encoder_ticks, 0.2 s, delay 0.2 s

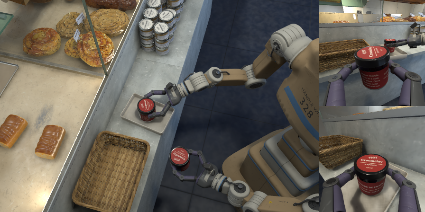R joints 4 12 21 110 -19 -35 111, 539 -441 65, 95 -14 -27, -15 -99 -4, 63, tips 0 -42 146, 0 38 146. L joints 84 -6 -135 56 33 -5 -165, 545 -167 91, 43 -89 -16, -90 -43 0, 64, tips 0 44 146, 0 -37 146. Torso joints 350. Camera 779 196 1205, -22 -47 -86, -88 48 -4
2091,2184,2284,3297,1837,1652,3311,63,0,-42,146,0,38,146,3005,1975,508,2683,2423,1987,168,64,0,44,146,0,-37,146,350

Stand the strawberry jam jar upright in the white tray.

2088,2182,2284,3290,1842,1662,3305,49,0,-13,139,0,-4,132,3005,1975,508,2684,2423,1987,169,50,0,9,137,0,16,122,351
